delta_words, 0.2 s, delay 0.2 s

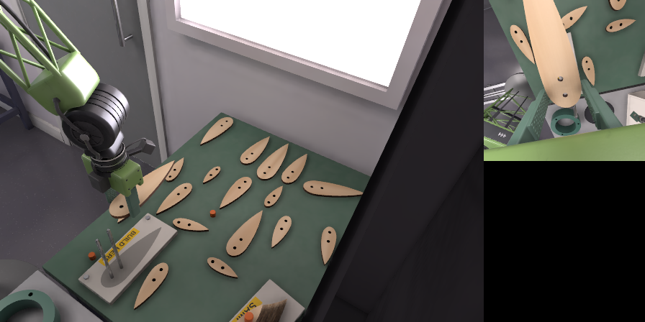R -227 638 502, 1 100 0, 84 0 -54, 57. Camera 827, 3 70 71, 100 -4 0

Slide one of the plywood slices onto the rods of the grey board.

R left 34 up 3 near 65 tipaway 0 close 4
